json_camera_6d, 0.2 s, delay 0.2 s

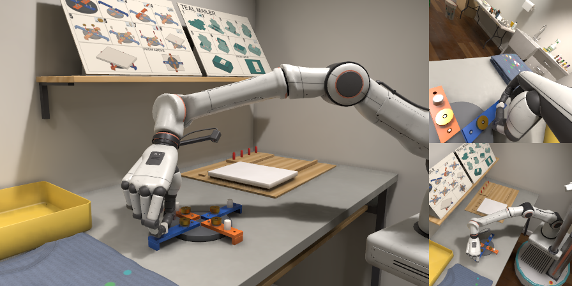R -116 199 776, 0 98 18, -26 17 -95, 0, tips 25 51 153, 26 82 155, 9 64 89, -14 61 79, -31 59 72. Base. Camera 358, 0 -98 -18
{"arm": {"position": [-0.116, 0.199, 0.776], "rotation": [0.964, 0.046, -0.261, -0.265, 0.169, -0.949], "gripper": 0.000, "thumb": [0.025, 0.051, 0.153], "index": [0.026, 0.082, 0.155], "middle": [0.009, 0.064, 0.089], "ring": [-0.014, 0.061, 0.079], "little": [-0.031, 0.059, 0.072]}, "base": [0.000, 0.000, 0.000]}

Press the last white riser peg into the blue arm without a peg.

{"arm": {"position": [-0.115, 0.215, 0.779], "rotation": [0.965, 0.043, -0.260, -0.263, 0.173, -0.949], "gripper": 0.000, "thumb": [0.028, 0.074, 0.142], "index": [0.031, 0.059, 0.143], "middle": [0.009, 0.064, 0.089], "ring": [-0.014, 0.061, 0.079], "little": [-0.030, 0.059, 0.072]}, "base": [0.000, 0.000, 0.000]}
